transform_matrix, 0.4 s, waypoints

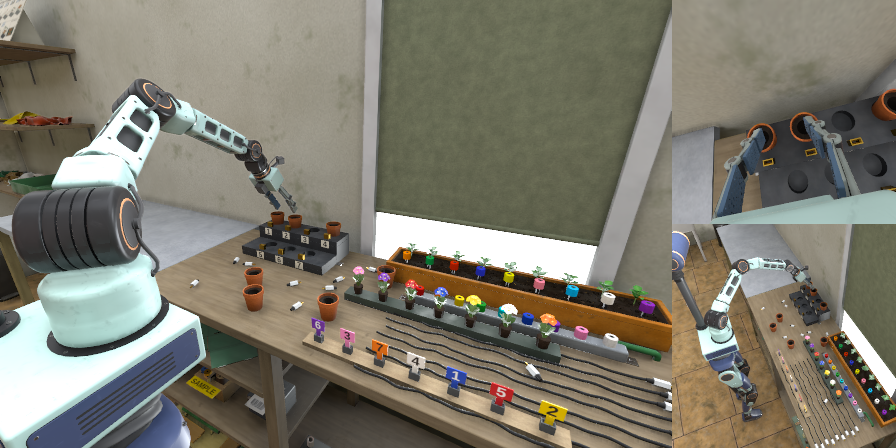R 765 266 163, 59 1 -81, 1 -100 -1, 70. Base. Camera -146 -483 516, 81 47 -35, 50 -87 -1
matrix: 0.808 0.009 0.589 0.765 0.004 -1.000 0.010 0.266 0.589 -0.006 -0.808 0.163; gripper: 0.070
base: 0.000 0.000 0.000

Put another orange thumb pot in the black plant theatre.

matrix: 0.843 0.012 0.538 0.732 0.008 -1.000 0.011 0.124 0.538 -0.005 -0.843 0.152; gripper: 0.069
